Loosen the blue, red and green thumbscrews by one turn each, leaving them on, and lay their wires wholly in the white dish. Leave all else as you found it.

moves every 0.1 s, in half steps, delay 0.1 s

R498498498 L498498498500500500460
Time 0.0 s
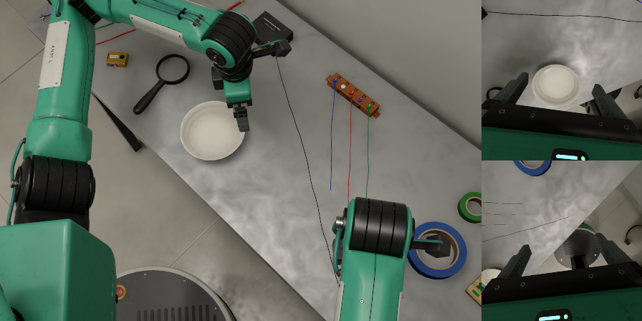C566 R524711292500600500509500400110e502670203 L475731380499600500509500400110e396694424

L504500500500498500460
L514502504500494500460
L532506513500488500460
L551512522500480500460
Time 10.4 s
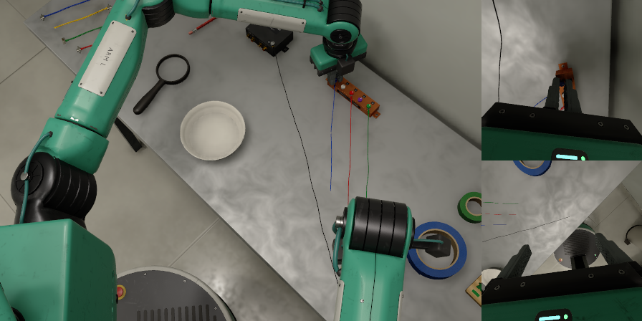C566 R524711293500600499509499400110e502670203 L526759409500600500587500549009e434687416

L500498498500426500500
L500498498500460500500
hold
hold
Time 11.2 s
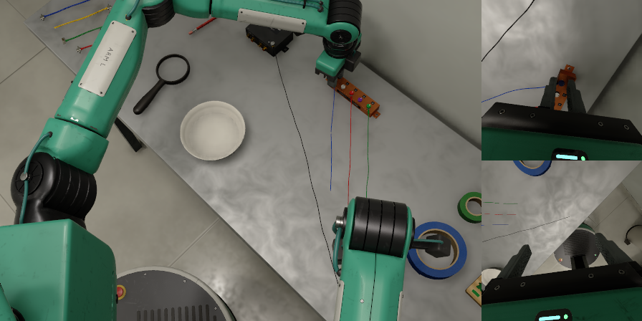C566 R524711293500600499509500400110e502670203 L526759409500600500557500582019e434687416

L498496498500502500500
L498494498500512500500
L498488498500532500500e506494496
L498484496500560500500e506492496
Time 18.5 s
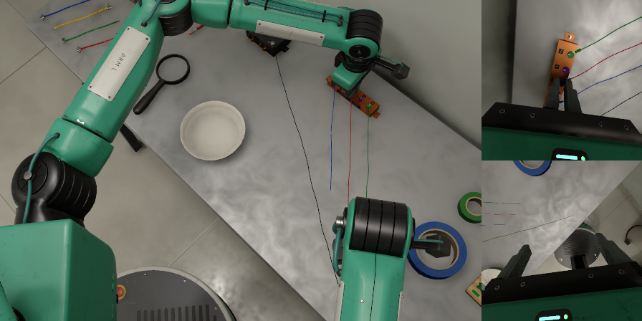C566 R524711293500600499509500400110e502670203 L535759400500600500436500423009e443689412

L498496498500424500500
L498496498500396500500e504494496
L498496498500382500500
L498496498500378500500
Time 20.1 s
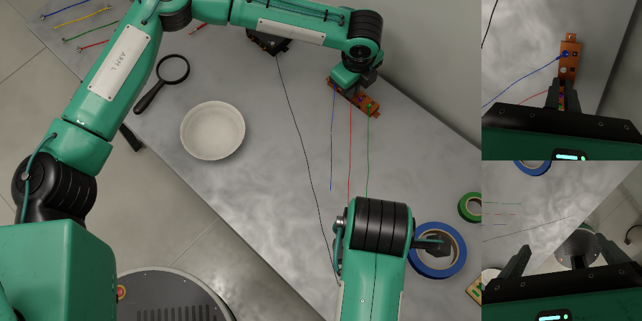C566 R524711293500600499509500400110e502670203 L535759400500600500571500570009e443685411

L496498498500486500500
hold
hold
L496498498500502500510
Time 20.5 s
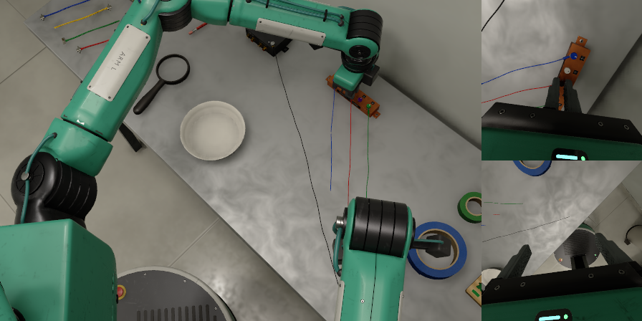C566 R524711293500600499509500400110e502670203 L535759400500600500557500582009e443685411

hold
L498496498
L500496498500500500500
L500496496500504500500
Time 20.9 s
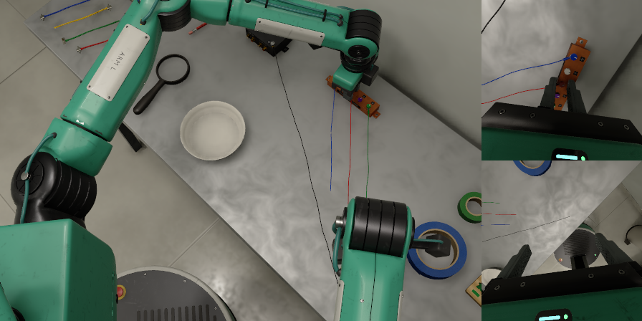C566 R524711293500600499509499400110e502670203 L535759400500600500557500582019e443685411

L498492496500520500500
L498486498500544500500e504496496
L500482496500576500500e508494494
L504482492502600500500e512498492
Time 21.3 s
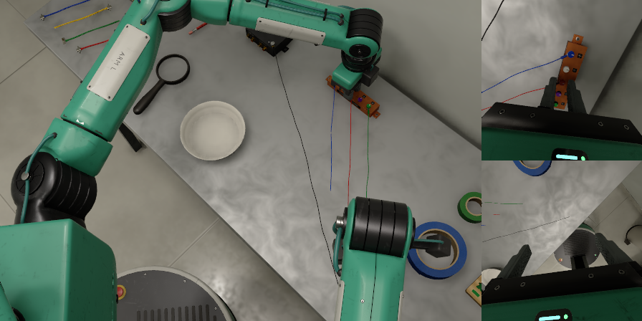C566 R524711293500600499509499400110e502670203 L535758400500600500569500572019e443685411

L508488486502612500500e516502490
L510496484500616500500e518510491
L512498484500618500500e520506489
L512498484500618500500
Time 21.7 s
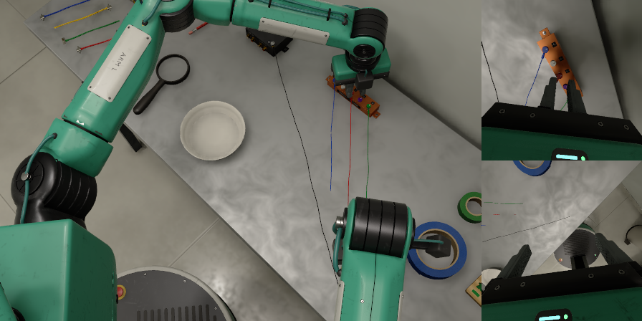C566 R524711292500600499509500400110e502670203 L537756397500600500600500505019e445685410

L513496482500618498500
L511498482500618498500e522506489
L512498484502616500500
L512496484502616500500
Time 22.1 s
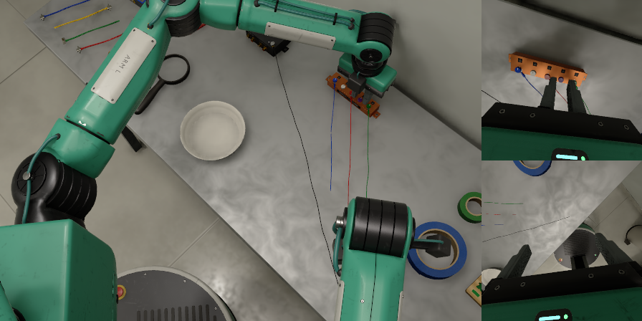C566 R524711293500600499509500400110e502670203 L540756395500600499569499428019e448686409

L512498484502616500500
L510498484500612498500e518504489
L508502486500600498500
L504506492500588500500
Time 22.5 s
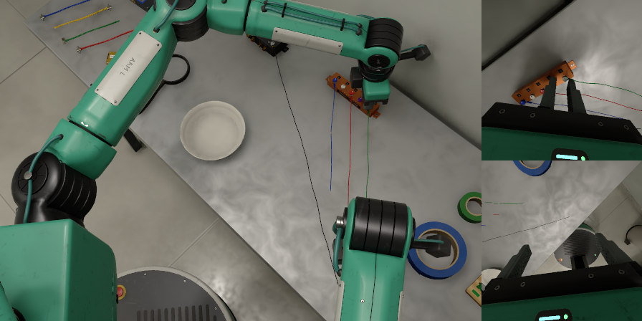C566 R524711293500600499509499400110e502670203 L543756392500600500495500400019e451687407

L502512494500572500500
L500514498500556500500
L498508498502538498500
L496504498502522498500
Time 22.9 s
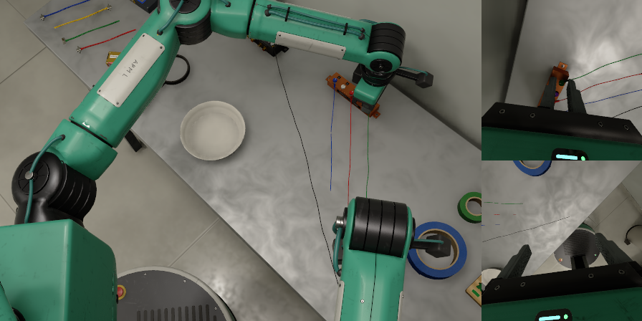C566 R524711293500600499509500400110e502670203 L544759391500600499444499417019e452690406

L496502498500510500500
hold
hold
L498498498
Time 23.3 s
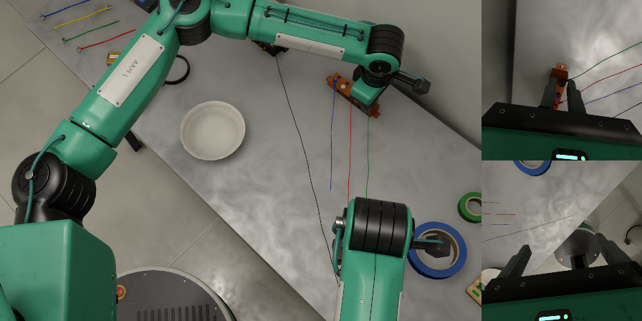C566 R524711292500600500509500400110e502670203 L544759391500600500436500424019e452690406

L498494498502500500481
hold
hold
hold
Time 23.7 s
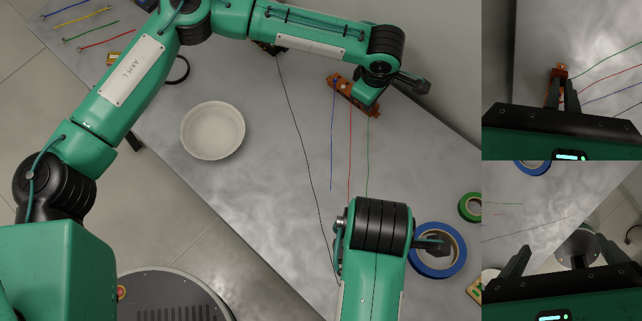C566 R524711293500600499509499400110e502670203 L544759391500600500435500424008e452690406

L498496498500492500500e506494494
L498496498500460500500e506494494
L498496498500424500500
L498496498500396500500e506494494
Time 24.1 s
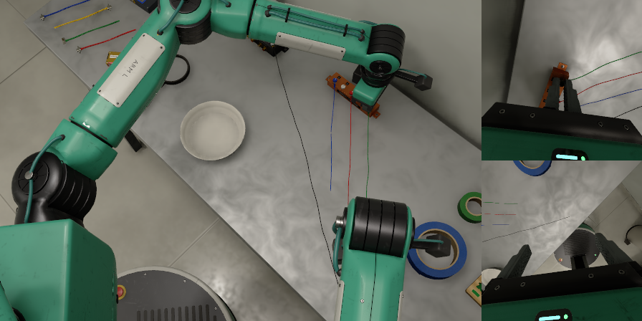C566 R524711293500600499509500400110e502670203 L544759391500600500451500413008e452689406

L498496498500384500500
L498496498500378500500
L498496498498376500500e508496494
L498496498498376500500
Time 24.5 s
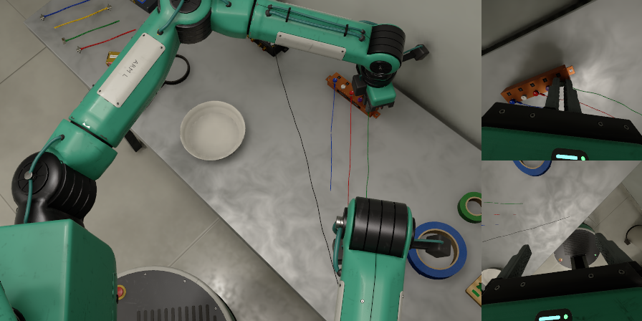C566 R524711293500600499509499400110e502670203 L544759391500600500542500409008e452688406

L496496498500378500500
L496496498500376500500e508494494
L498496498500376500500
L498496496500376500500e508492492
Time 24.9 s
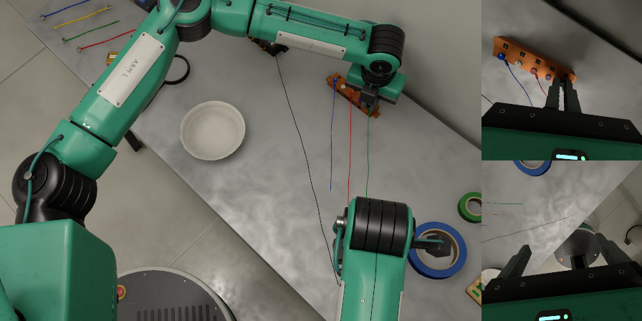C566 R524711293500600499509499400110e502670203 L544759391500600500594500465008e452687406

L498496496500378500500
L498496496500378500500e504492494
L498496496498382500500
L498496496500402500500e508492492
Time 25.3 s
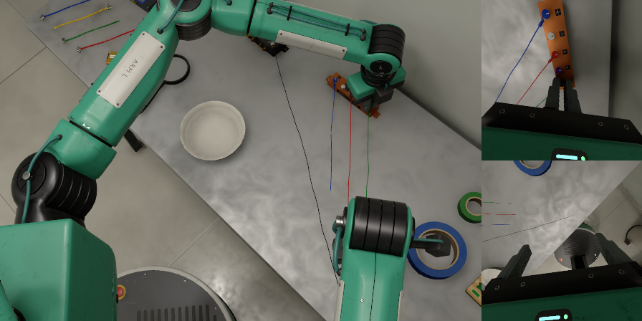C566 R524711293500600499509499400110e502670203 L544759391500600500587500549008e453685405

L498496498500428500510
L498496498500460500500
L498498498
L498498498500498500500
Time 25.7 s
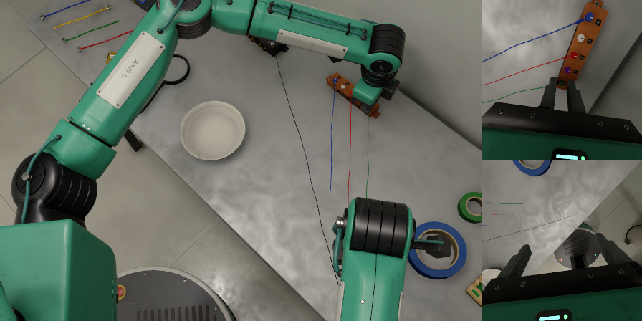C566 R524711292500600499509500400110e502670203 L544759391500600500557500582018e453683405

L498498498500506500500
L496494498500538498500
L496490498500576498500e502504500
L498490500500604500500e506504496
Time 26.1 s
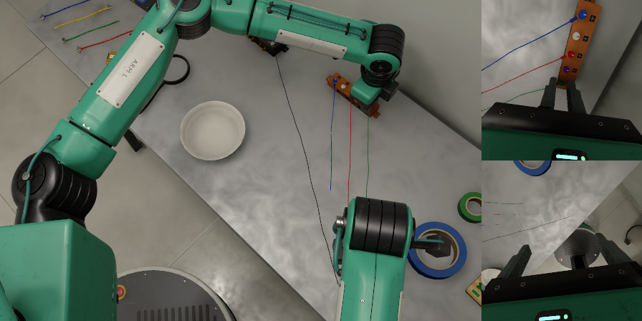C566 R524711293500600499509500400110e502670203 L544758391500600500571500571018e453684405

L498494498502616500500e506506496
L498498498502622500500
L498496498500624500500
L498496500500624500500e504510498
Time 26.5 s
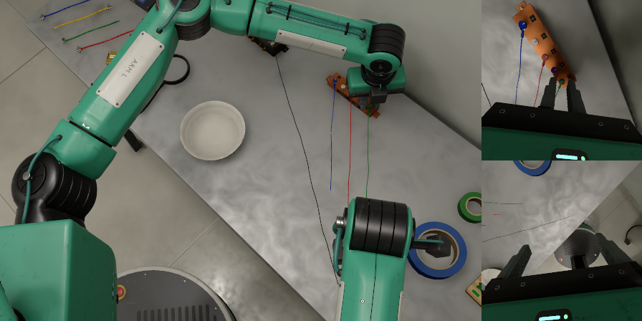C566 R524711293500600499509500400110e502670203 L544758391500600500600500495018e453685405

L498498498500624498500
L498496498500624498500e506508498
L498498498500624500500
L500496498502624500500e510506494
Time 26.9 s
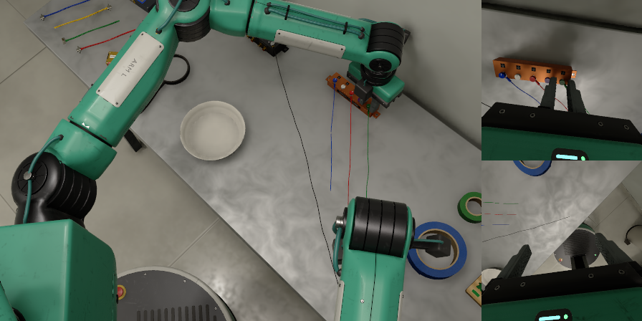C566 R524711293500600499509500400110e502670203 L544758391500600500559500419018e452687406

L498498498502624500500
L498500498500622498500
L496506498500618500500e504512498
L498504498502598500500
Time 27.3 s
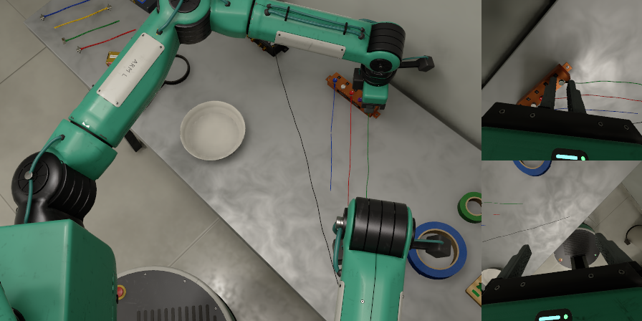C566 R524711293500600499509500400110e502670203 L543759391500600500465500406018e452689406

L498498498502572500482
L498498498500540498500
L498498498500516498500
L498498498500502500500
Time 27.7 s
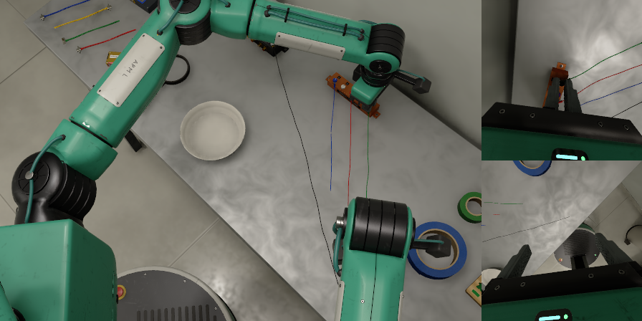C566 R524711293500600499509500400110e502670203 L544759391500600500436500423009e452690407

L498498498500494500500
L498498498500460500500e508496494
L498498498500424500500
L498498498500396500500e506494494
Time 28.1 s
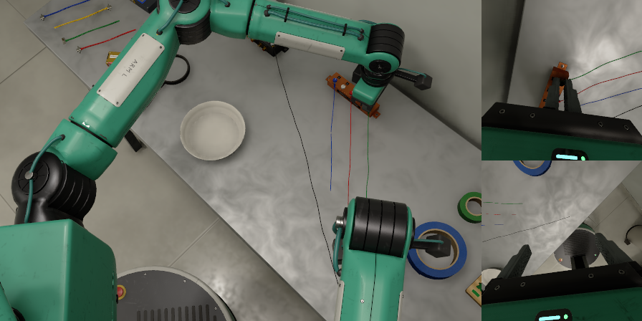C566 R524711293500600499509500400110e502670203 L544759391500600500451500413009e452689406

L498498498500384500500
L498498498500378502500e508494492
L498498498498376500500
L498498498498376500500e506492494
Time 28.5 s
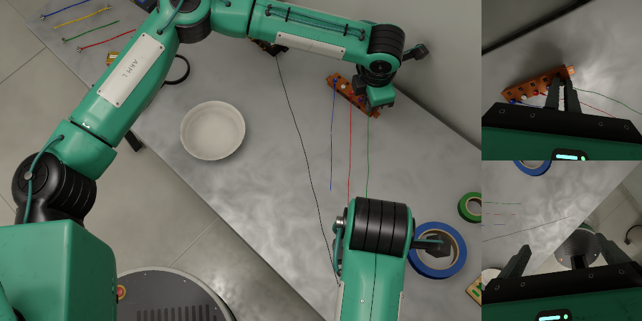C566 R524711293500600499509500400110e502670203 L544759391500600500542500409009e452688406

L498498498500378500500
L498498498500376500500
L498498498500376500500e506494494
L498498498498376500500
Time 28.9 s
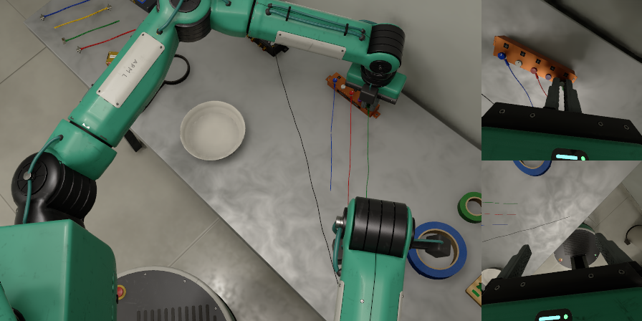C566 R524711293500600499509500400110e502670203 L544759391500600500594500465009e452687406

L498500498500378500500
L498500498500378500500e510494492
L498500498500382500500
L498500498500400500500
